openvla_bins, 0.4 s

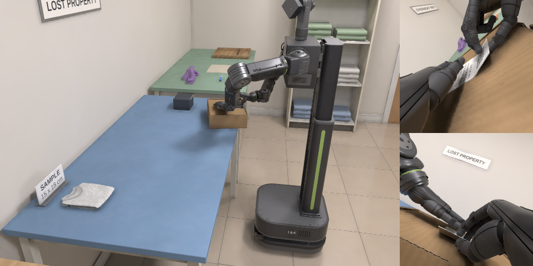R 208 -172 2071, -71 70 -3, -67 -69 -28, 3, tips 15 33 102, 20 48 105, 5 49 105, -8 34 55, -17 33 49. L 143 -112 2047, -9 69 72, 26 71 -65, 25, tips 47 -87 62, 23 -120 81, 4 -129 85, -15 -122 82, -33 -103 72. Base. Camera 821, -1 -91 -42

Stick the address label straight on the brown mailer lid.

128 128 128 128 128 128 42 128 127 129 128 131 128 128 130 128 128 127 129 128 128 129 129 133 130 128 128 128 78 128 128 128 128 128 128 128 128 128 128 128 128 128 128 128 128 128 128
